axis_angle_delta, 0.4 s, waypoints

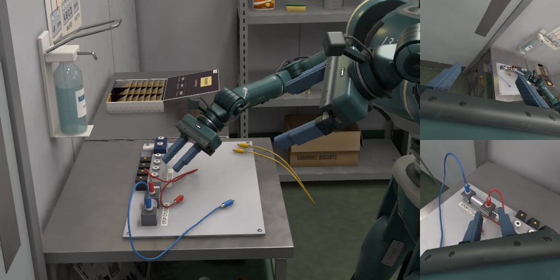R 581 -125 108, 71 41 -57, 63 -74 25, 31. L 393 444 446, 73 -44 -53, -28 -89 37, 110. Base. Camera 554 1345 795, -4 -92 -39, -100 6 -3

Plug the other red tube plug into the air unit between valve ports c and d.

right position: -0.7 0.2 1.3; rotation: -0.92 0.34 0.19 29.7
left position: 0.0 0.0 0.0
base: 0.0 0.0 0.0
